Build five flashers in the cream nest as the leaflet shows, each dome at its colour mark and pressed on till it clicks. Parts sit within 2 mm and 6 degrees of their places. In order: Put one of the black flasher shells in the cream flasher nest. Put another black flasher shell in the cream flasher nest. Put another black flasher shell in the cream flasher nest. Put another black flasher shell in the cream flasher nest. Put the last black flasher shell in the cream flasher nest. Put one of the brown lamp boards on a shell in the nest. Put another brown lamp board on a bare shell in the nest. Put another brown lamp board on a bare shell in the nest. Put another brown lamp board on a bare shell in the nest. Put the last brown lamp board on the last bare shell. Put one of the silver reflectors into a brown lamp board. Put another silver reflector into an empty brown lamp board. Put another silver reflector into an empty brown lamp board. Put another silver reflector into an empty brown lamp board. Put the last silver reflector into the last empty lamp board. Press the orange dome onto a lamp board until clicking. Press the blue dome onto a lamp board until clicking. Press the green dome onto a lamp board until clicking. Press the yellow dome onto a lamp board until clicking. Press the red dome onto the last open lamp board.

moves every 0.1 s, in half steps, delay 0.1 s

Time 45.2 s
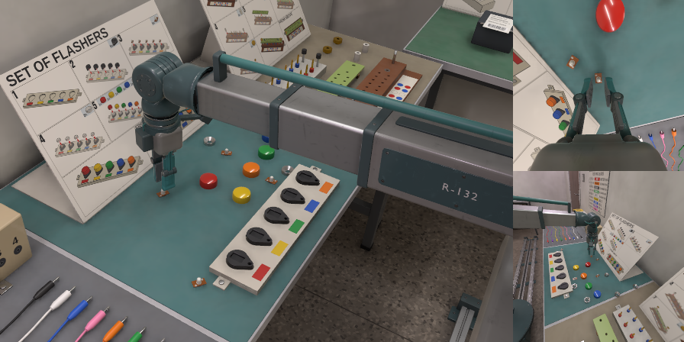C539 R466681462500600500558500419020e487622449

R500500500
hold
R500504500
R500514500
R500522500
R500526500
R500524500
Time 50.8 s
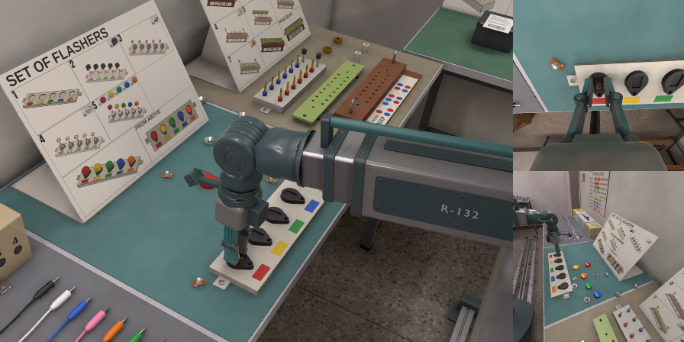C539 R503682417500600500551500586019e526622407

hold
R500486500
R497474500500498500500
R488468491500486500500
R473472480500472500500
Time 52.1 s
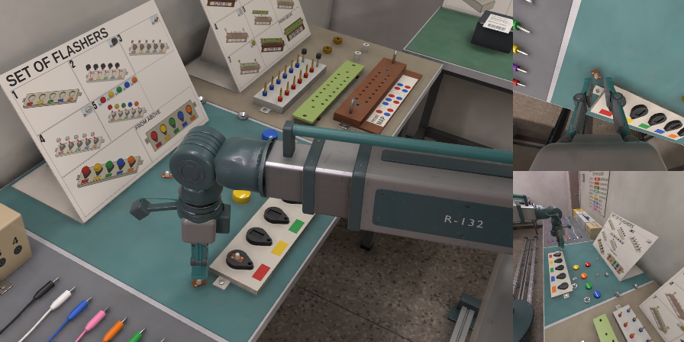C539 R488681406500600501498499600019e511621399

hold
hold
hold
R500508500
R500516500
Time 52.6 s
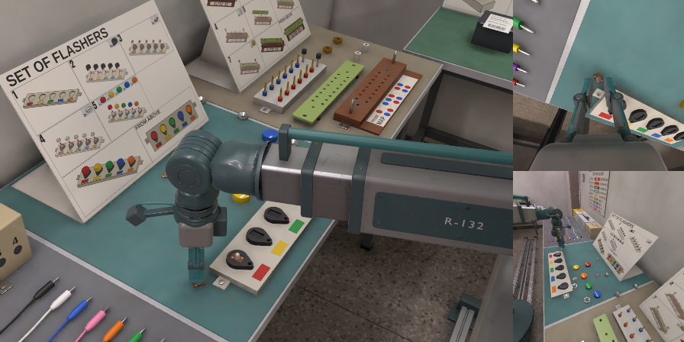C539 R487682406500600500494500600019e511622398

R500524500
R500526500
R500522500
R500514500
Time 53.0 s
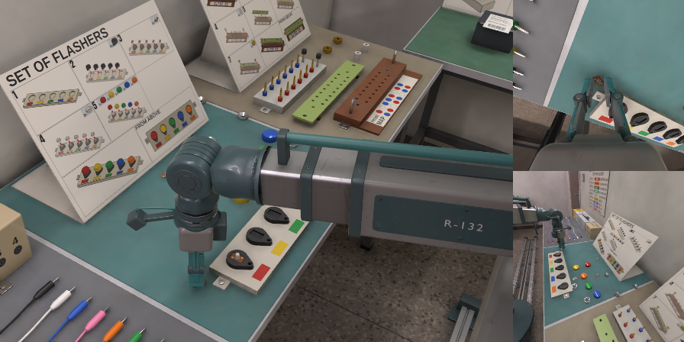C539 R487685406500600500494500600019e511624398

hold
hold
R500502500500500500481
hold
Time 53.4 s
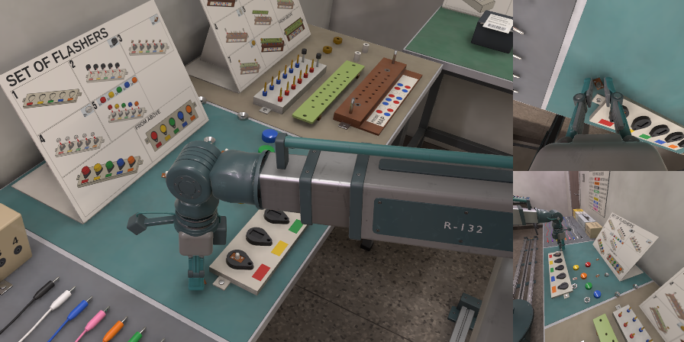C539 R487686406500600500494500600019e510626398

hold
hold
hold
hold
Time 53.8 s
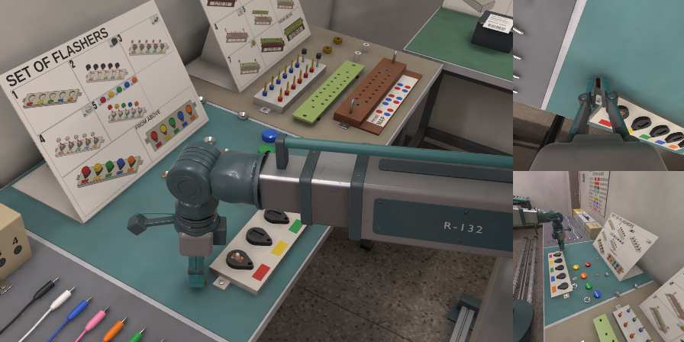C539 R487687406500600500494500600007e510626398

hold
hold
R500480500
R502462503500502500500
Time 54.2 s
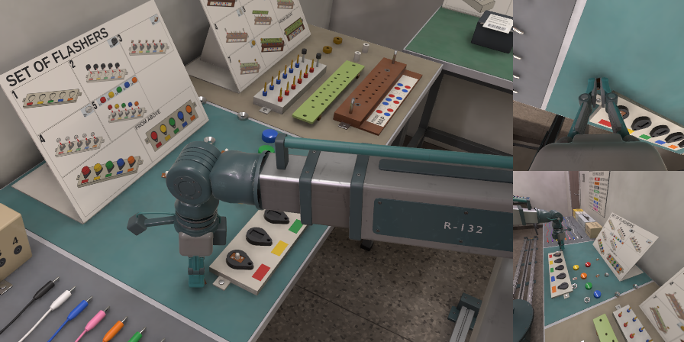C539 R487687406500600500494500600006e510626398

R512444513500514500500
R529440528500530500500
R551454554500556500500
R572474576500578500500
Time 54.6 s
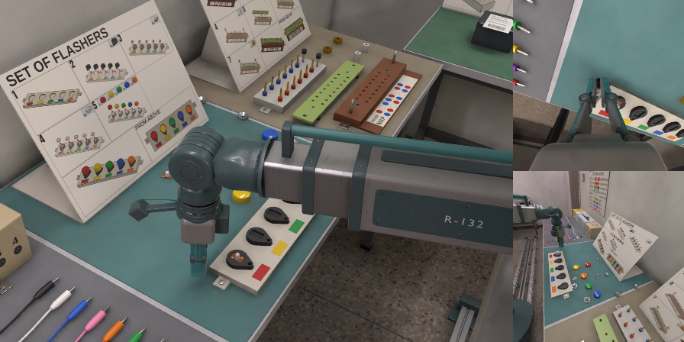C539 R488679407500600500501500600006e512620400

R587490595500596500500
R594498602500602500500
R587502592500596500500
R573506577500580500500
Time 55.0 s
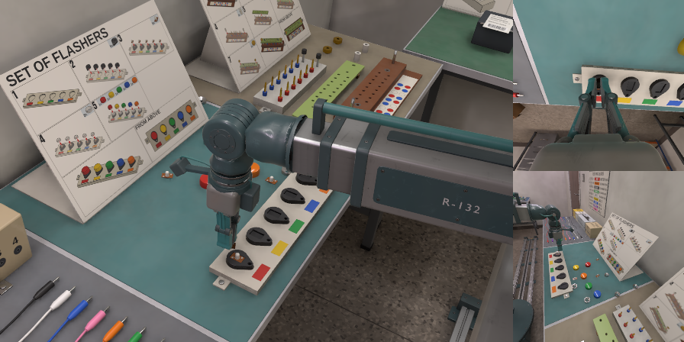C539 R501676421500600500547500588006e524617411

R552510556502558499500
R532512536502536499500
R516510518502518499500
hold
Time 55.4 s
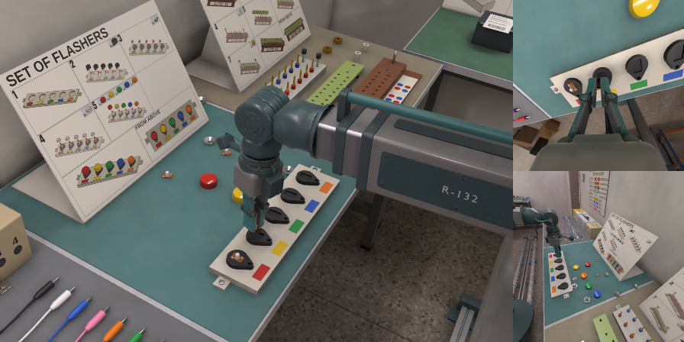C539 R511677432500600500576500565006e532618419

hold
hold
R500508500
R500516500
R500522500
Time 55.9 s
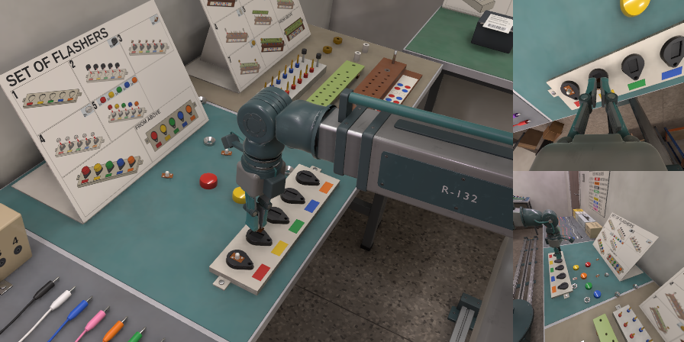C539 R512678432500600500578500562006e533619419

R500522500
R500516500
R500512500
hold
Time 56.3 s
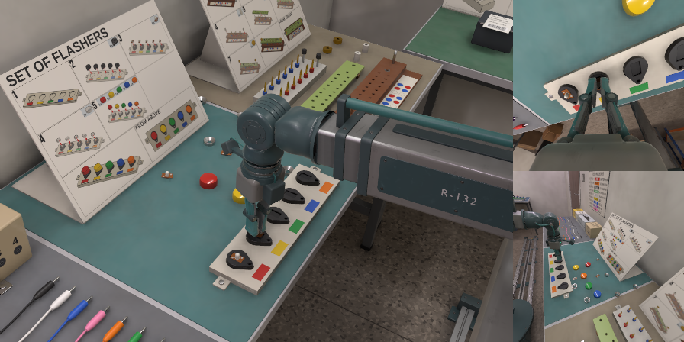C539 R512682432500600500578500562006e533622419

hold
hold
R500502500500500500514
hold
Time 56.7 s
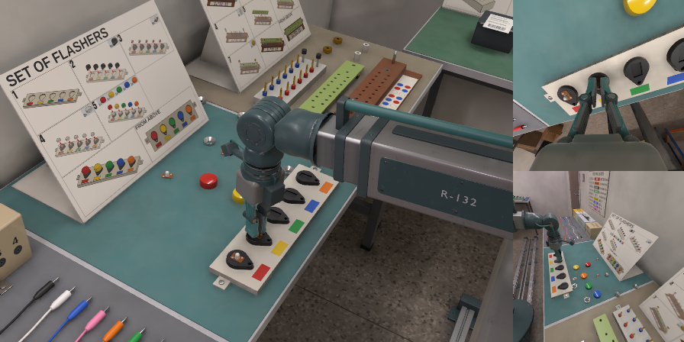C539 R512682432500600500578500562006e533622419

hold
hold
hold
hold
R500486500
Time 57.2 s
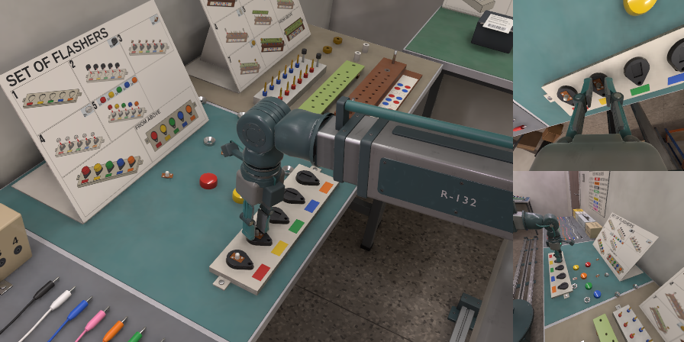C539 R512683432500600500578500562020e533622419

R498472504500498500500
R485468514500496500500
R470472530500490500500
R443482553500484500500
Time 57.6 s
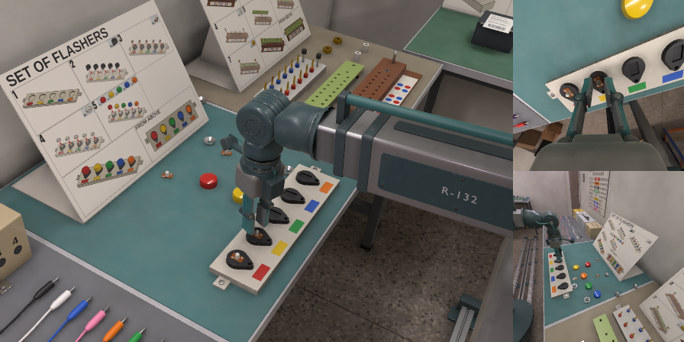C539 R511679433500600500577500563020e532620420

R419492576500476500500
R400498593500470500500
R390500600500466500500
R387500605500466500500
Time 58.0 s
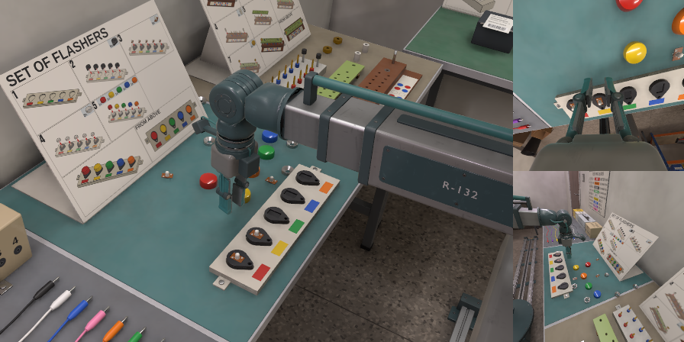C539 R498677445500600500568500573020e521618430

R387500605500466500500
R385500607500466500500
R388502604500466500500
R400512593500470500500
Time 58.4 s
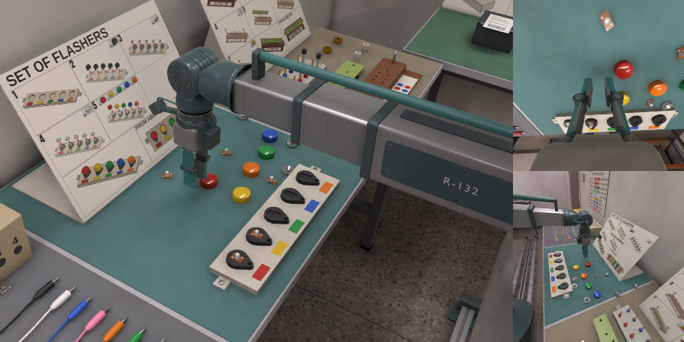C539 R479677463500600500553500585020e502619446

R416522578501476502500
R441526555501484502500
R464522535501490502500
hold
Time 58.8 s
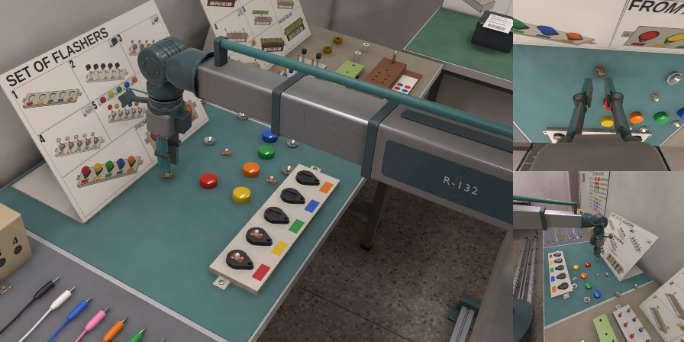C539 R466680475500600500541500591020e487621460

hold
R498500501
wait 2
R500510500
R500518500
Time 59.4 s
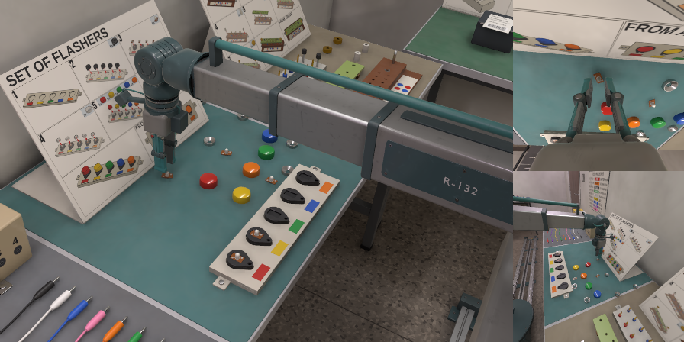C539 R465681476500600500540500592020e485622462

R500526500
R498526501
R500522500
R500514500
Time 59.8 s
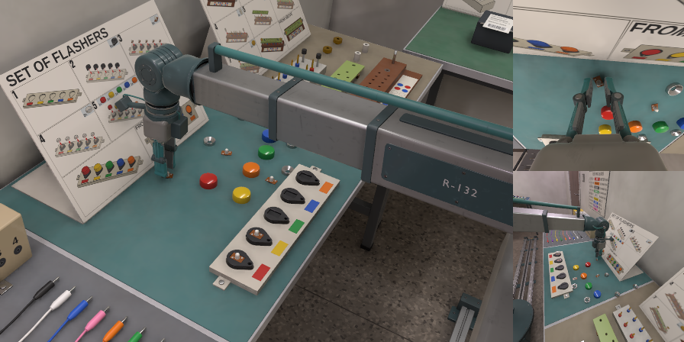C539 R465685476500600500540500592020e485625462

hold
R500502500
R500502500500500500480
hold
R500500500
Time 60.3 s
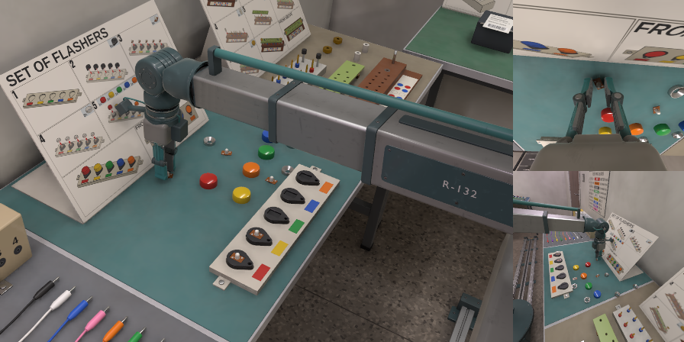C539 R465686476500600500540500592020e485627462

hold
hold
hold
hold
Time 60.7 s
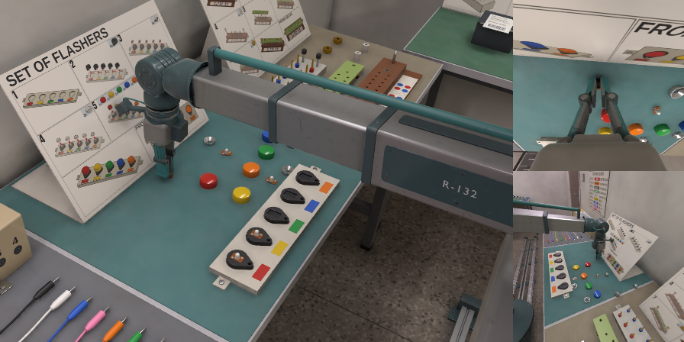C539 R465687476500600500540500592007e485627462

hold
hold
hold
R500482500
R502462499
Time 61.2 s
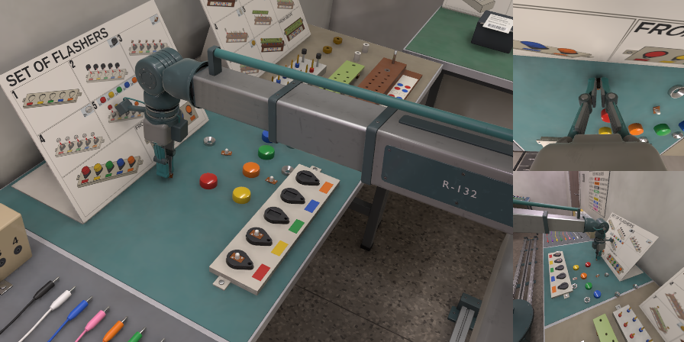C539 R465686476500600500540500592006e485627462

R516444491500504500500
R537440480500508500500
R568454464500516500500
R597472449500524500500
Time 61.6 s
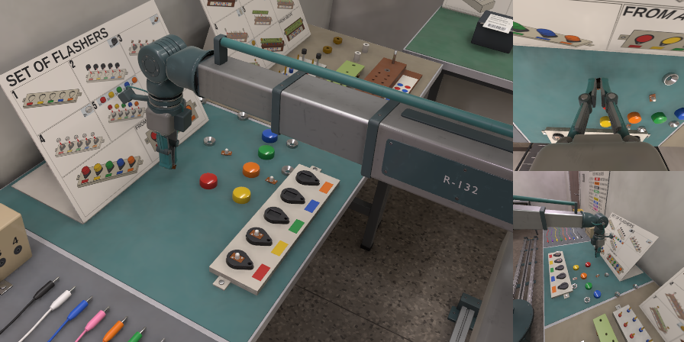C539 R468678474500600500542500591006e487621460

R619490438500530500500
R629498433500532500500
R633500430499534498500
R634500429499534498500
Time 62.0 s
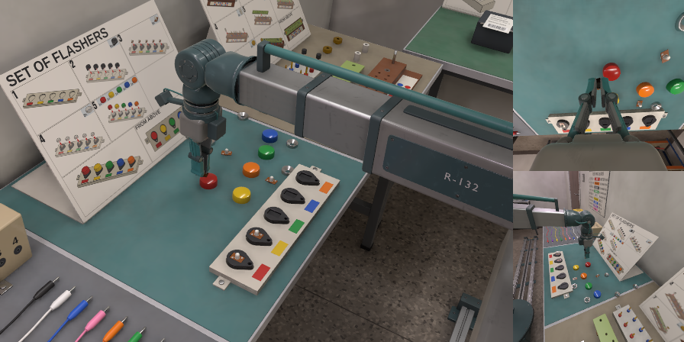C539 R487676465499600500556500583006e504617451

R634500429499534498500
R633502430500534500500
R619504438500530500500
R599506448499524498500
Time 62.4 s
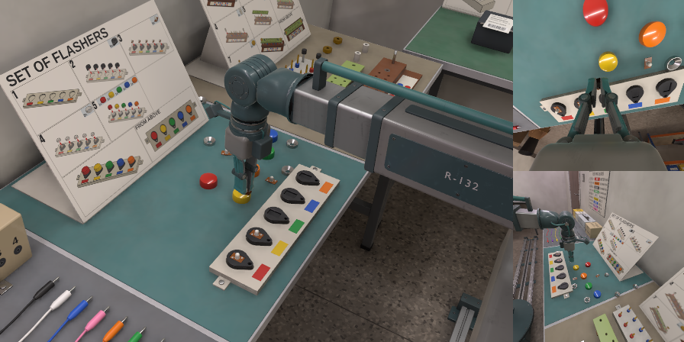C539 R508676453499600500571500570006e526617439

R568510464499518498500
R543512478
R522510489
hold
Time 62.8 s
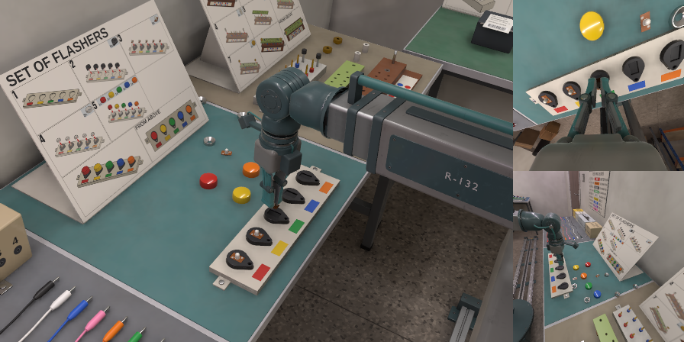C539 R520678447500600500578500563006e538618432

hold
hold
R500508500
R500514500
R500520500
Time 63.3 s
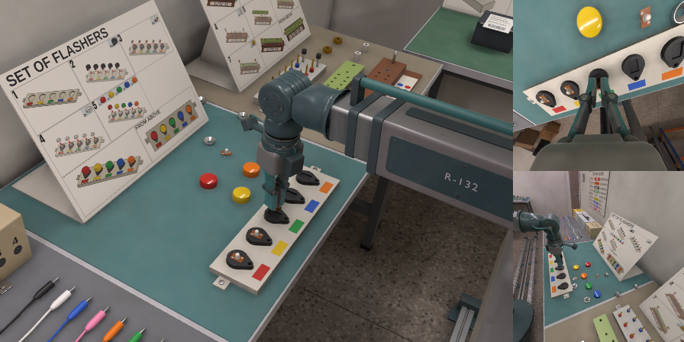C539 R520679447500600500578500563006e539619431

R500520500
R500518500
R500512500
R500508500
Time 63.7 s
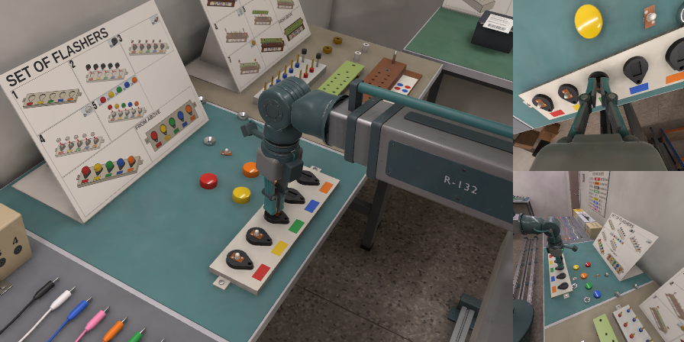C539 R520682447500600500578500563006e539621431

hold
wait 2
R500500500500500500513
hold
hold
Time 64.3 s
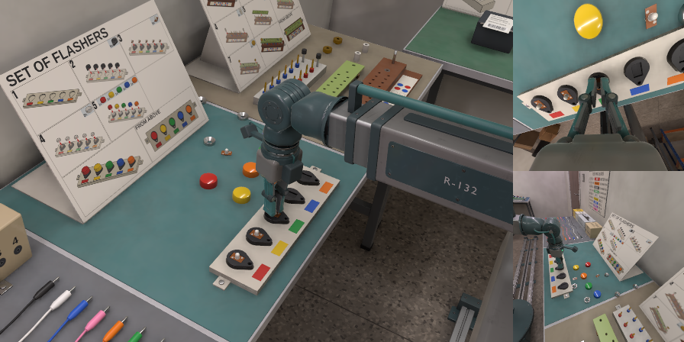C539 R520682447500600500578500563006e539622431

hold
hold
hold
R500486500
R498474504
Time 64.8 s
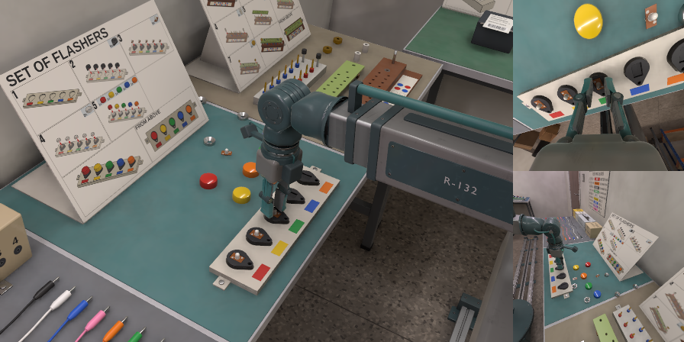C539 R520682447500600500578500563020e539622431

R490468520500492500500
R478474541500482500500
R461484577500464500500
R446492608500450500500
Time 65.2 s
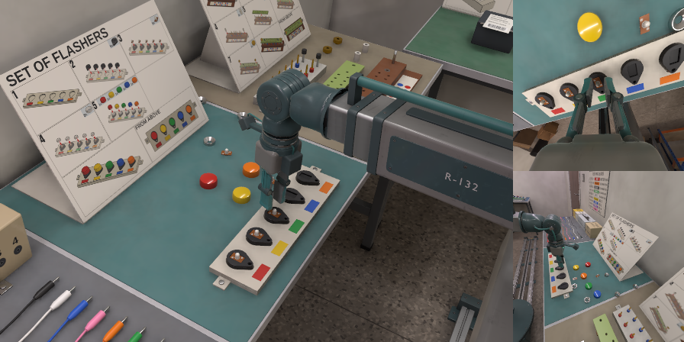C539 R519678449500600500575500566020e538619434

R434498635500440500500
R426500648500434500500
R423500653502432499500
R423502651503432500500
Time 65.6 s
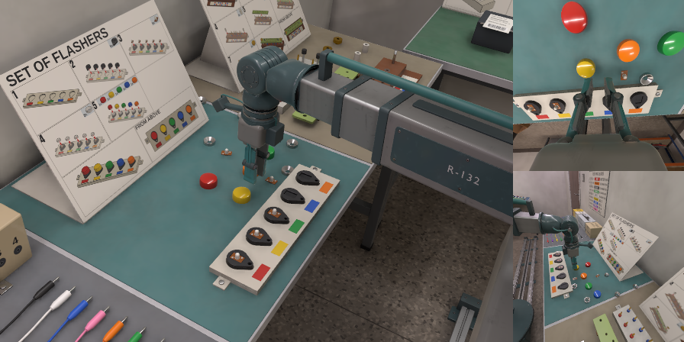C539 R510677469500600499552501585020e528618452

R434510635503438500500
R444522612501448502500
R462526579500462500500
R476522551500476500500
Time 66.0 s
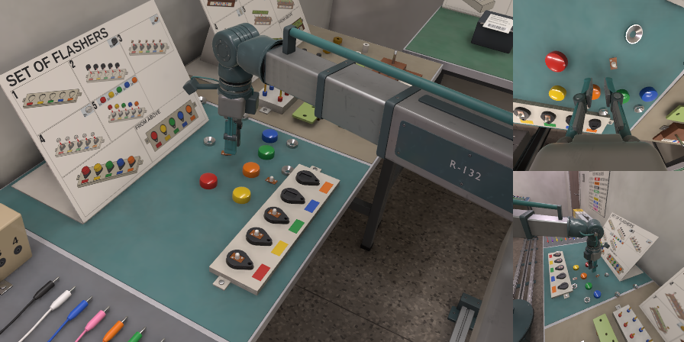C539 R498679491500600500519500598020e515620473

R488512524
hold
hold
hold
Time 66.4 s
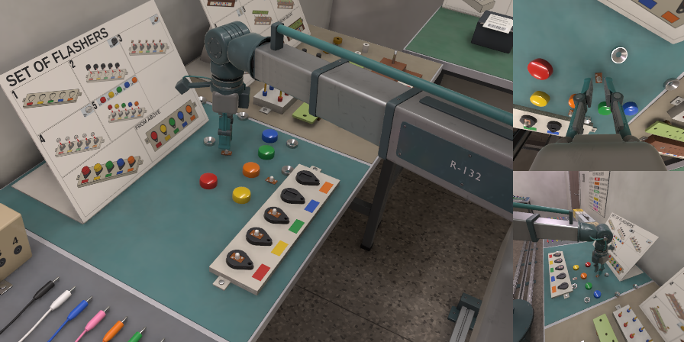C539 R495681498500600500509500600020e512622480

R500510500
R500518500
R500526500
R500526500
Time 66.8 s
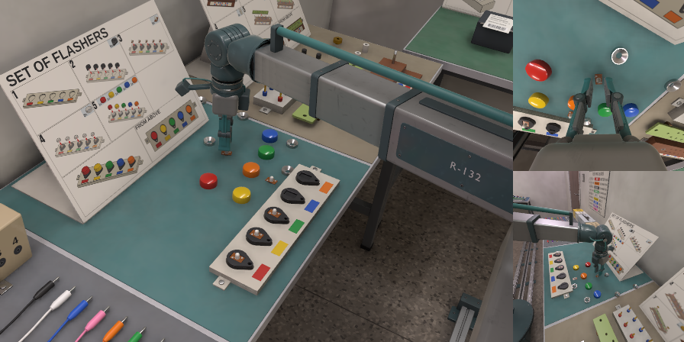C539 R495683498500600500509500600020e512623480

R500520500
R500514500
hold
hold
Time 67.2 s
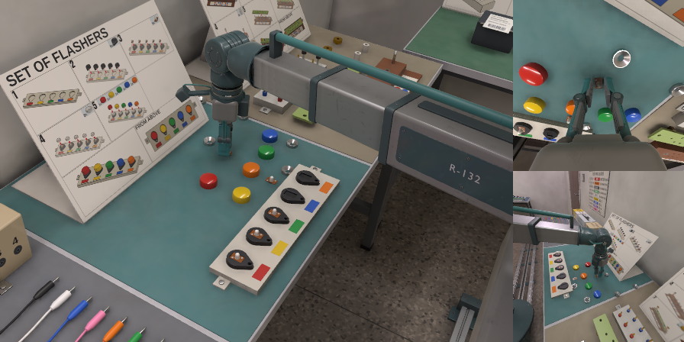C539 R495686498500600500509500600020e512626480

hold
R500500500500500500480
hold
hold
hold
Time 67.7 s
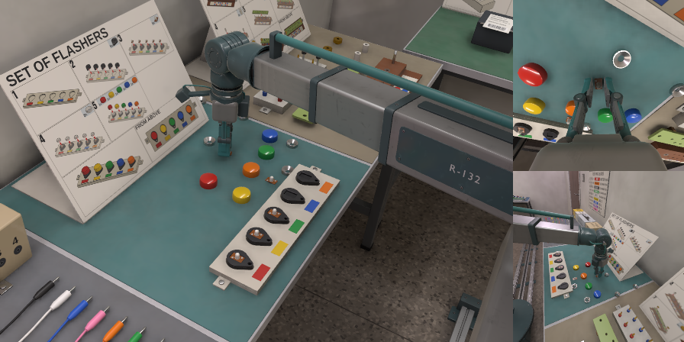C539 R495686498500600500509500600015e512627480

hold
hold
hold
hold
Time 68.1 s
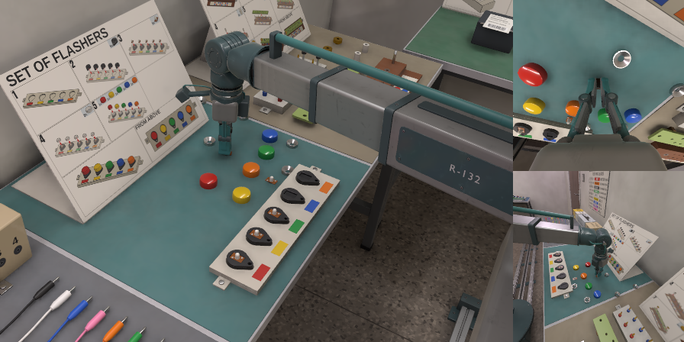C539 R495686498500600500509500600006e512627480

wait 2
R500482500
R502464499
R516444491500504500500
R536438481500510500500
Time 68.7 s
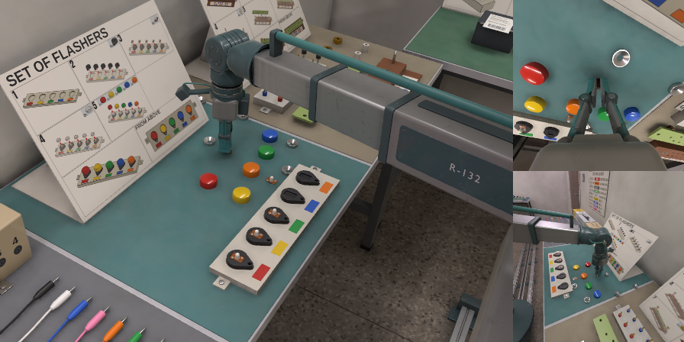C539 R495684498500600500509500600006e512625480

R565454466500520500500
R591472454500528500500
R612490443500534500500
R623498437500536500500
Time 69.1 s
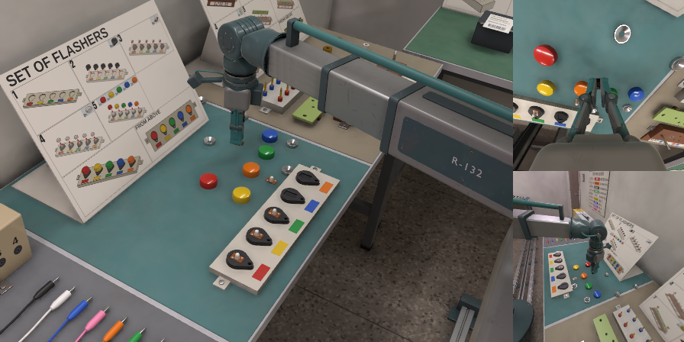C539 R503676493500600500518500598006e520618475

R626500435500538500500
R625502436500538500500
R612504443499534498500
R594506452499528498500
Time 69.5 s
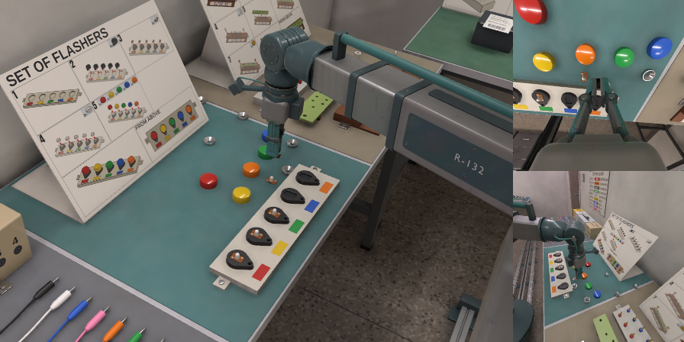C539 R523676483499600500538500593006e539617464

R566510468499520498500
R542512479500512500500
R520508490500506500500
R509504496
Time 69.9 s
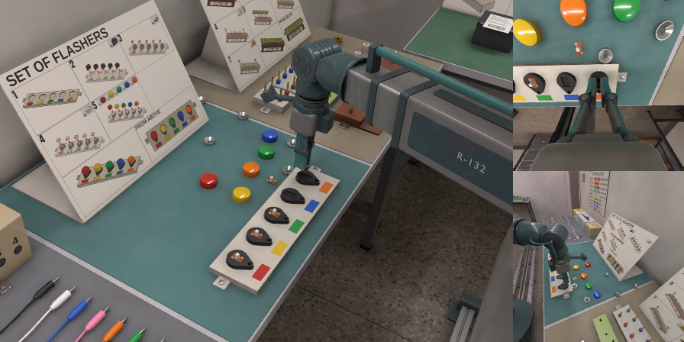C539 R536677477500600500550500587006e551618457

hold
hold
hold
R500508500
R500516500500502500500
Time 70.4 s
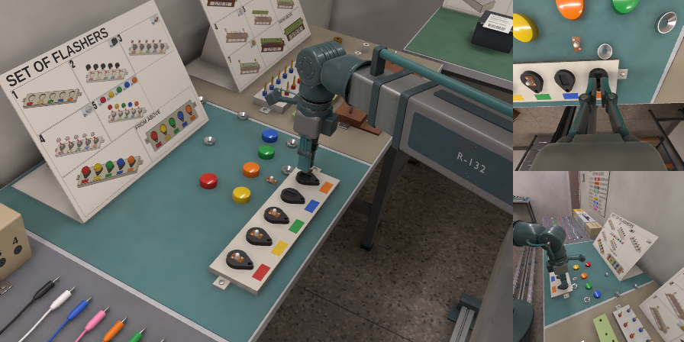C539 R537678476500600500551500586006e552619456

R500522500
R500522500
R500518500
R500512500
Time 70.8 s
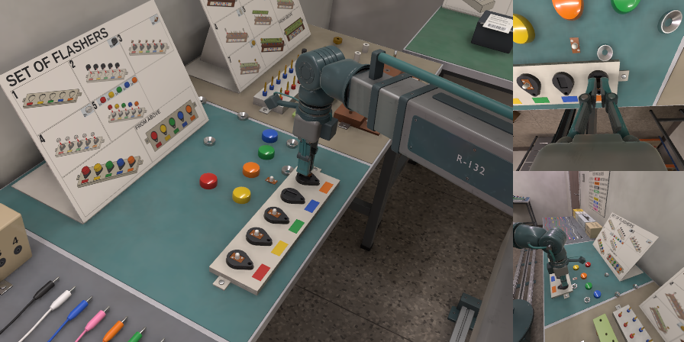C539 R537681476500600500551500586006e552621456

hold
hold
hold
R500500500500500500513
hold
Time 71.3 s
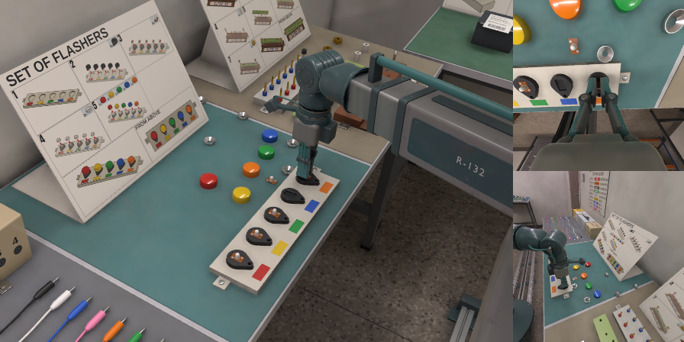C539 R537682476500600500551500586006e552622456

hold
hold
hold
hold
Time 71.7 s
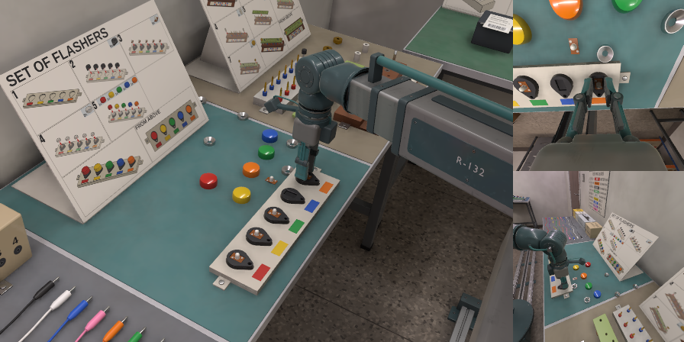C539 R537682476500600500551500586019e552622456

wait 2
R500488500
R497476500
R486470501
R470472500
R446484501500502500500
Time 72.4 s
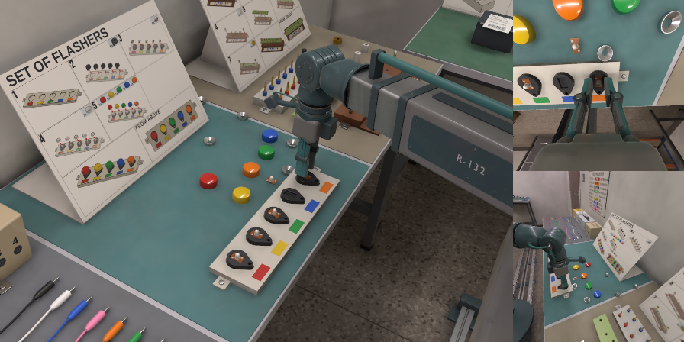C539 R537679476500600500551500586019e552620456

R428494501
R423510501500504500500
R430520500
R447524500
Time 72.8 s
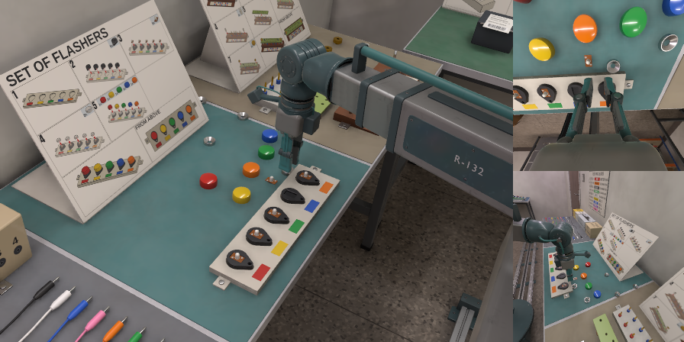C539 R527678476500600500552500585019e543619457

R466522501
R482514499
hold
hold
